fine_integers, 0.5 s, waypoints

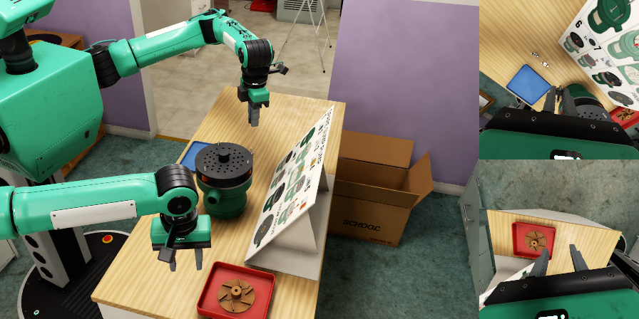R 687 -216 179, 1 0 -100, -86 -50 -1, 42. L 609 281 219, -1 0 -100, 71 -70 -1, 14. Base. Camera 1014 -631 873, -34 70 -63, 90 45 1
68731,-21552,17936,-27189,15623,-139,4238,60868,28101,21935,-28923,-12092,50,1369,0,0,0

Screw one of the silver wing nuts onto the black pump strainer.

68727,-21609,17892,-27180,15618,-129,4238,65128,16689,24642,-20077,-24186,-59,0,2,-5,-1
